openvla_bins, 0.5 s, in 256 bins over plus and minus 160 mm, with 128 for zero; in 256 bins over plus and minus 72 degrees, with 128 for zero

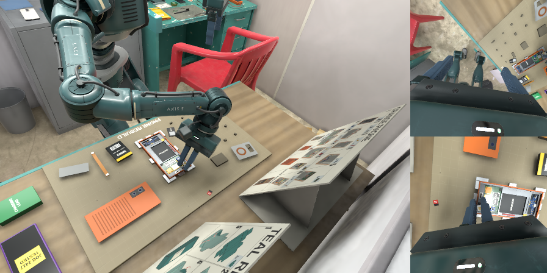R -60 78 704, -43 78 45, -84 -53 12, 11. L 28 -338 797, -12 68 72, -24 68 -69, 110. Base. Camera 614, 12 -68 -72

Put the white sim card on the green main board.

99 117 141 102 149 149 20 128 128 128 128 128 128 255 128 128 128
